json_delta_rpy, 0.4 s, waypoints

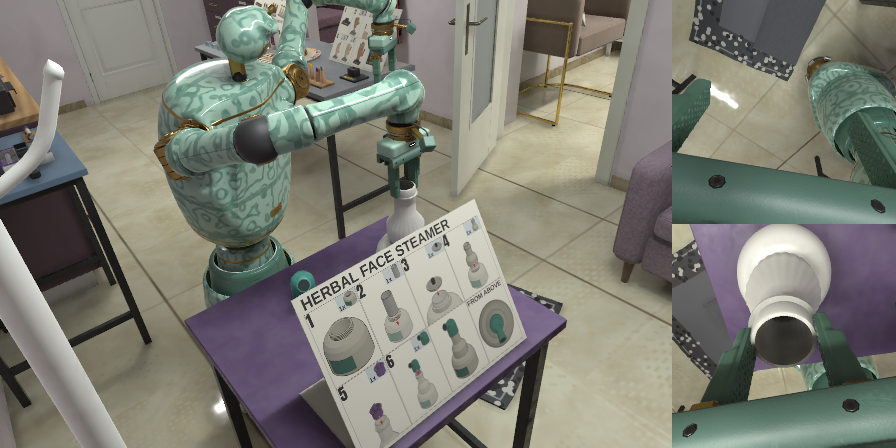R 609 -125 238, -1 0 -100, -40 -92 0, 46. L 339 440 287, 0 0 -100, 0 -100 0, 110. Base. Camera 954 -1026 792, -42 72 -55, 89 44 -10

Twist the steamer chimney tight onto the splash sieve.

{"right": {"position": {"x": 0.1, "y": -0.6, "z": -10.6}, "rotation": {"roll": 0.0, "pitch": -0.1, "yaw": 0.0}, "grip": 0.33}, "left": {"position": {"x": -0.5, "y": -0.1, "z": -0.1}}}
